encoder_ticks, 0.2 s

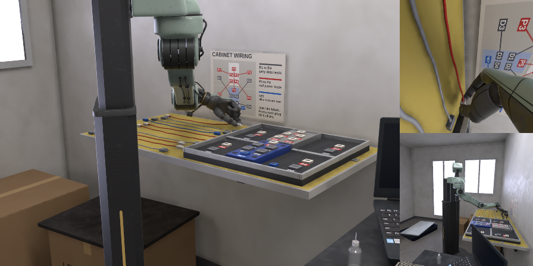R joints -81 54 37 -63 -90 21, 401 623 32, 51 -64 -57, 78 62 0, 3, tips 19 41 148, 21 73 151, 8 52 82, -13 49 73. Torso joints 570. Base. Camera -88 -1481 531, 15 96 -24, 99 -16 -2
1132,2667,2469,1334,1022,2290,3,19,41,148,21,73,151,8,52,82,-13,49,73,570,0,0,2048

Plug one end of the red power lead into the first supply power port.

1132,2666,2518,1332,999,2246,0,20,49,146,22,63,148,8,52,78,-13,50,71,570,0,0,2048
